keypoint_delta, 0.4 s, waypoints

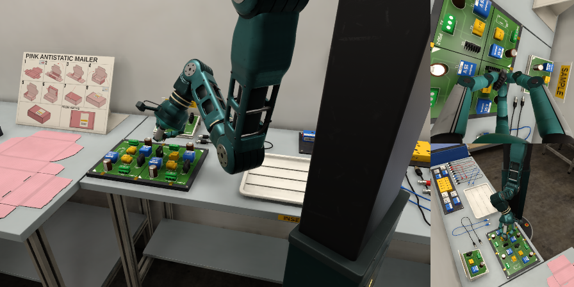R -167 433 838, -38 80 46, 44 -28 85, 11, tips 0 -16 152, 11 6 150, -11 6 150. Base. Camera 534, 0 49 87, 100 1 0

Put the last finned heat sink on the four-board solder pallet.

R418485544526523457531545427t500513494i498493497m501494498 B500500500
